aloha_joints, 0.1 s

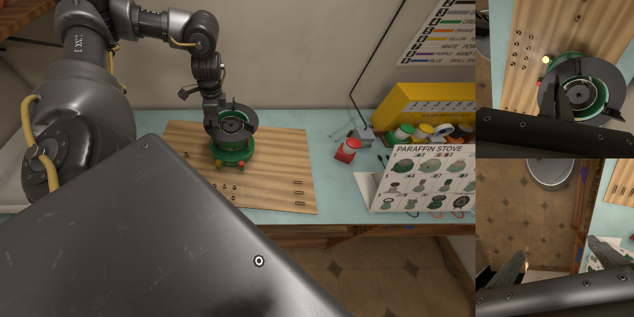R joints 134 43 -113 139 -72 26 -148, 374 -275 444, 0 0 -100, 48 88 0, 110. L joints 113 68 -121 120 -77 2 94, 405 450 290, 0 -1 -100, 72 70 0, 5. Torso joints 892. Base. Head 43 56. Camera 101 49 777, 41 39 -82, 69 -73 0
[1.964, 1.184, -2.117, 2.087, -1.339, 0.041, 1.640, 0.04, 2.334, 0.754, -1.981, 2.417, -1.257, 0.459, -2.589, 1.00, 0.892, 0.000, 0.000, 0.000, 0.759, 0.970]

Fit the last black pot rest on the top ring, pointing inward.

[1.953, 1.230, -2.108, 1.973, -1.356, 0.049, 1.748, 0.00, 2.335, 0.754, -1.980, 2.417, -1.257, 0.460, -2.589, 1.00, 0.892, 0.000, 0.000, 0.000, 0.758, 0.970]
